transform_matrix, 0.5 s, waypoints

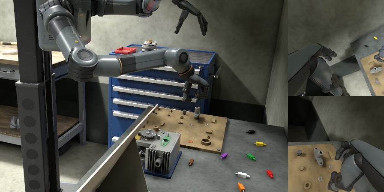R 639 -193 103, 2 2 -100, 89 46 2, 19, tips 18 22 107, 26 70 109, 6 44 75, -13 40 67. L 606 -12 363, 0 0 -100, -100 0 0, 96, tips 17 13 122, 29 -106 123, 6 -107 125, -18 -107 121. Base. Camera 523 -1417 522, -7 95 -32, 99 9 4
right matrix: -0.463 0.886 0.016 0.639 0.887 0.462 0.017 -0.193 0.008 0.022 -1.000 0.103; gripper: 0.019; thumb: 0.018 0.022 0.107; index: 0.026 0.070 0.109; middle: 0.006 0.044 0.075; ring: -0.013 0.040 0.067
left matrix: 0.000 -1.000 0.000 0.606 -1.000 0.000 0.001 -0.012 -0.001 0.000 -1.000 0.363; gripper: 0.096; thumb: 0.017 0.013 0.122; index: 0.029 -0.106 0.123; middle: 0.006 -0.107 0.125; ring: -0.018 -0.107 0.121
base: 0.000 0.000 0.000

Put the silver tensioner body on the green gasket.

right matrix: -0.316 0.948 0.032 0.661 0.949 0.315 0.029 -0.128 0.018 0.039 -0.999 0.062; index: 0.026 0.070 0.108; ring: -0.013 0.040 0.066
left matrix: 0.000 -1.000 -0.001 0.606 -1.000 0.000 0.000 -0.012 0.000 0.001 -1.000 0.362
